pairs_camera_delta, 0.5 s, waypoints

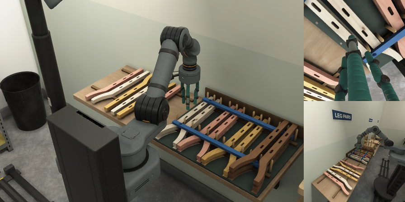R 180 10 1776, 4 82 57, 73 36 -58, 50. Base. Camera 1159, -5 -82 -57

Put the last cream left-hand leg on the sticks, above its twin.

position x=+0 y=+0 z=+0 rotation rx=+0.1 ry=-0.1 rz=+0.0 | base forward=+0 left=+38 turn_left=+0.0
